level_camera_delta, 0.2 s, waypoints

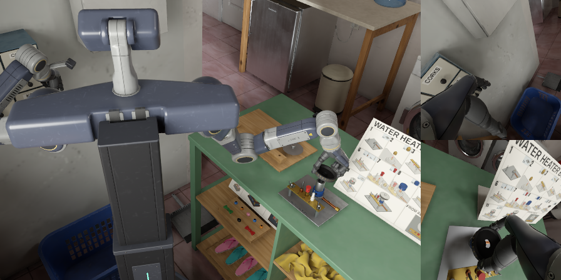R 432 971 1009, -27 96 -4, 95 27 14, 78, tips 16 1 125, 23 96 127, 5 93 125, -10 43 56, -22 42 51. L -519 764 1153, 0 100 0, 18 0 -98, 96, tips 15 12 123, 21 -106 124, 4 -106 125, -13 -107 122, -28 -102 104. Base. Camera 1102, 1 64 77, 100 -2 0

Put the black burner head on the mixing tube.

R500502500501500500485t502530498i499493501m501485498r500500500l501499501 L500500500500500500500t500500500l500497498 B500500500
